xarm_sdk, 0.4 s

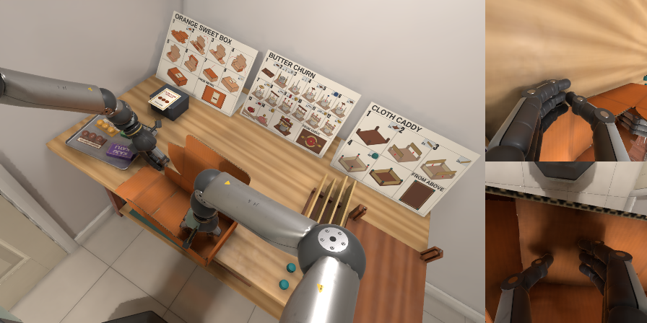R 494 38 22, 8 5 -100, -17 98 3, 40, tips 0 -29 145, 23 28 147, 0 28 146, -23 28 147. L 619 299 19, 12 -58 -81, -10 -81 57, 0, tips 0 7 144, 23 -2 146, 0 -6 147, -23 -2 145. Base. Camera 210 -106 828, 59 17 -79, 50 -85 19
right.set_servo_cartesian([493.8, 37.7, 22.0, 178.1, 5.0, -170.2])
right.set_gripper_position(267)
right.move_thumb(0.0, -29.4, 145.1)
right.move_index(23.0, 27.8, 146.7)
right.move_middle(0.0, 28.0, 146.4)
right.move_ring(-23.0, 28.0, 146.7)
left.set_servo_cartesian([619.2, 299.2, 18.9, 144.7, -8.9, -1.0])
left.set_gripper_position(0)
left.move_thumb(0.0, 7.4, 144.4)
left.move_index(23.0, -2.4, 145.7)
left.move_middle(0.0, -6.3, 146.9)
left.move_ring(-23.0, -1.9, 145.4)
base.move(0.0, 0.0, 0.0)

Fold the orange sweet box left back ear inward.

right.set_servo_cartesian([492.4, 36.1, 12.2, 178.1, 5.2, -169.7])
right.set_gripper_position(266)
right.move_index(23.0, 30.1, 147.9)
right.move_middle(0.0, 27.6, 147.1)
right.move_ring(-23.0, 27.6, 147.0)
left.set_servo_cartesian([603.3, 300.1, 23.0, 143.4, -10.0, -0.2])
left.move_thumb(0.0, 4.8, 143.4)
left.move_index(23.0, -2.7, 145.9)
left.move_middle(0.0, -3.2, 145.8)
left.move_ring(-23.0, -1.6, 145.2)
base.move(0.1, 0.1, 0.0)
